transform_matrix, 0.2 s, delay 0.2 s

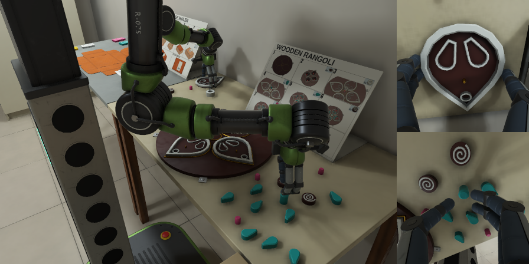R 310 -358 65, 0 0 -100, -51 -86 0, 25, tips 0 -22 145, 12 20 146, -12 21 147. L 627 438 17, 0 1 -100, 26 97 1, 122, tips 0 70 145, 12 -70 146, -12 -68 146. Base. Camera -180 -726 598, 45 72 -53, 83 -56 -5
right matrix: 0.861 -0.509 0.001 0.310 -0.509 -0.861 0.000 -0.358 0.001 -0.001 -1.000 0.065; gripper: 0.025; thumb: 0.000 -0.022 0.145; index: 0.012 0.020 0.146; middle: -0.012 0.021 0.147
left matrix: -0.966 0.259 -0.001 0.627 0.259 0.966 0.007 0.438 0.003 0.006 -1.000 0.017; gripper: 0.122; thumb: 0.000 0.070 0.145; index: 0.012 -0.070 0.146; middle: -0.012 -0.068 0.146
base: 0.000 0.000 0.000

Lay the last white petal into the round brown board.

right index: 0.012 0.019 0.146
left matrix: -0.966 0.259 -0.001 0.627 0.259 0.966 0.007 0.439 0.003 0.006 -1.000 0.023; gripper: 0.104; thumb: 0.000 0.052 0.148; index: 0.012 -0.058 0.150; middle: -0.012 -0.056 0.150
